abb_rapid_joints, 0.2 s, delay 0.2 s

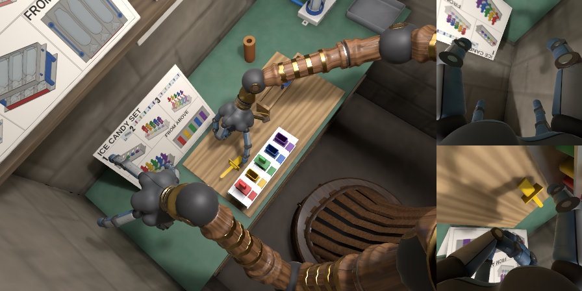R joints 5 48 -81 64 74 -51 -47, 640 264 83, -5 59 -81, -7 81 59, 0, tips 0 36 114, 110 0 179, -1 -8 138, -30 0 179. L joints 82 20 -53 137 9 -103 -18, 565 575 423, 59 40 -71, -80 12 -59, 195, tips 0 110 179, 110 0 179, 0 -110 179, -110 0 179. Torso joints 538. Base. Camera 271 431 1211, 31 -11 -94, -63 -77 -11
T_ROB_R: MoveAbsJ [5.3,47.8,-81.0,63.8,74.0,-50.9,-46.9], vmax, fine, tool0;
T_ROB_R: g_MoveTo 0.0;
T_ROB_R: Set_thumb [0.0,35.5,114.2];
T_ROB_R: Set_index [109.8,0.0,178.6];
T_ROB_R: Set_middle [-0.8,-7.7,137.7];
T_ROB_R: Set_ring [-29.9,0.5,178.8];
T_ROB_L: MoveAbsJ [82.3,19.9,-52.8,136.8,9.2,-103.0,-17.6], vmax, fine, tool0;
T_ROB_L: g_MoveTo 195.4;
T_ROB_L: Set_thumb [0.0,109.8,178.8];
T_ROB_L: Set_index [109.8,0.0,178.8];
T_ROB_L: Set_middle [0.0,-109.8,178.8];
T_ROB_L: Set_ring [-109.8,0.0,178.8];
Set_torso [538.5];
Set_base [0.0,0.0,0.0];

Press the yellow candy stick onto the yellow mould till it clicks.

T_ROB_R: MoveAbsJ [1.1,46.5,-79.0,57.2,75.4,-48.2,-50.5], vmax, fine, tool0;
T_ROB_R: Set_thumb [0.0,34.6,121.2];
T_ROB_R: Set_index [109.5,0.0,178.6];
T_ROB_R: Set_middle [-0.4,-14.5,127.3];
T_ROB_R: Set_ring [-30.0,0.4,178.8];
Set_base [-0.1,0.0,0.0];
